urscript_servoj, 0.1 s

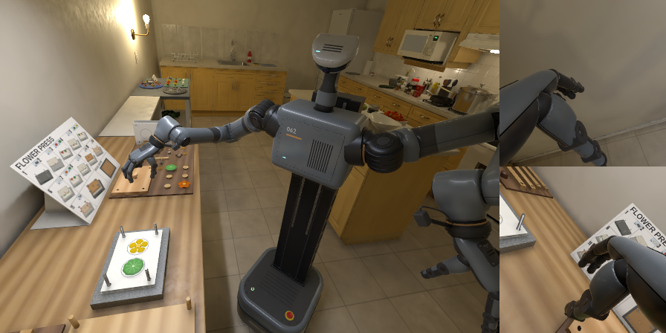R joints -25 48 27 127 39 -67 27, 443 -519 1004, 15 -5 -99, 93 -32 16, 62, tips 17 7 123, 27 86 125, 6 86 124, -13 40 66. L joints 61 136 -60 130 -97 72 -99, 379 443 1116, -1 0 -100, -50 -87 1, 96, tips 17 13 122, 29 -106 123, 6 -107 125, -18 -107 121. Torso joints 694. Camera 839 223 1548, -72 -45 -53, -57 82 8
servoj([-0.4413, 0.8456, 0.4626, 2.2208, 0.6735, -1.1613, 0.4632]) # right
rq_move(91) # right
set_thumb([0.017, 0.007, 0.123]) # right
set_index([0.027, 0.086, 0.125]) # right
set_middle([0.006, 0.086, 0.124]) # right
set_ring([-0.013, 0.040, 0.066]) # right
servoj([1.0635, 2.3696, -1.0541, 2.2702, -1.6961, 1.2502, -1.7261]) # left
rq_move(0) # left
set_thumb([0.017, 0.013, 0.122]) # left
set_index([0.029, -0.106, 0.123]) # left
set_middle([0.006, -0.107, 0.125]) # left
set_ring([-0.018, -0.107, 0.121]) # left
set_torso([0.694])

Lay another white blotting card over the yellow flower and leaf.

servoj([-0.5050, 0.7618, 0.5387, 2.2323, 0.5203, -1.2028, 0.5921]) # right
rq_move(90) # right
set_thumb([0.017, 0.007, 0.124]) # right
set_index([0.027, 0.085, 0.125]) # right
servoj([1.0634, 2.3695, -1.0537, 2.2707, -1.6970, 1.2504, -1.7252]) # left
